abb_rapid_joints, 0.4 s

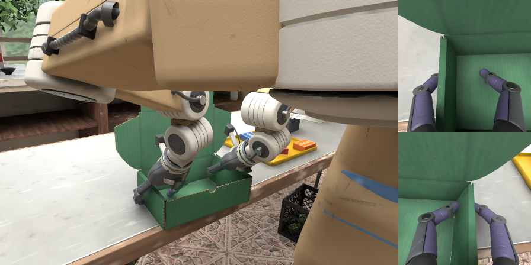R joints 84 -9 -123 84 -75 -51 -70, 487 -92 832, 75 -13 -64, -13 -99 5, 16, tips 0 -18 144, 0 15 145. L joints 83 10 -110 89 -58 -41 -112, 491 104 819, 56 -4 -82, -10 -99 -3, 58, tips 0 38 146, 0 -37 147. Torso joints 495. Base. Camera -18 402 1183, 73 -60 -32, -63 -78 4
T_ROB_R: MoveAbsJ [84.4,-9.4,-123.1,84.4,-75.4,-51.5,-69.9], vmax, fine, tool0;
T_ROB_R: g_MoveTo 16.5;
T_ROB_R: Set_thumb [0.0,-17.6,144.2];
T_ROB_R: Set_index [0.0,15.5,145.2];
T_ROB_L: MoveAbsJ [83.1,9.8,-109.8,89.2,-58.1,-40.9,-111.8], vmax, fine, tool0;
T_ROB_L: g_MoveTo 57.8;
T_ROB_L: Set_thumb [0.0,37.5,146.0];
T_ROB_L: Set_index [0.0,-36.9,147.0];
Set_torso [495.5];
Set_base [0.0,0.0,0.0];

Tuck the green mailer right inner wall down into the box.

T_ROB_R: MoveAbsJ [85.6,-6.9,-122.3,86.5,-72.3,-49.4,-72.4], vmax, fine, tool0;
T_ROB_R: g_MoveTo 0.0;
T_ROB_R: Set_thumb [0.0,12.0,128.9];
T_ROB_R: Set_index [0.0,-26.2,117.8];
T_ROB_L: MoveAbsJ [82.7,8.9,-110.3,88.0,-58.9,-40.8,-111.8], vmax, fine, tool0;
T_ROB_L: g_MoveTo 58.6;
T_ROB_L: Set_thumb [0.0,38.7,146.6];
T_ROB_L: Set_index [0.0,-36.5,147.0];
Set_base [-0.1,0.0,0.0];
